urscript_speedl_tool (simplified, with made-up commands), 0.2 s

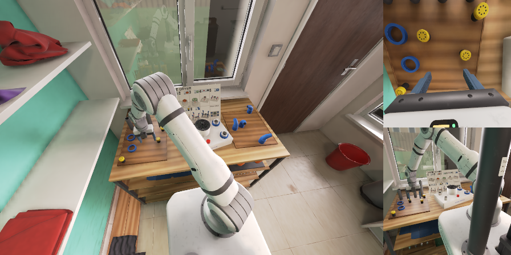R -290 693 498, 0 100 0, 98 0 20, 79. Base. Head -12 49. Camera 790, 0 75 66, 100 0 0

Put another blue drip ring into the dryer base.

speedl(in_tool([0.025, -0.259, 0.082, 0.01, 0.00, 0.11]), a=5)
rq_move(72)
set_base([0.000, 0.000, 0.00])
set_head([0.00, 0.00])
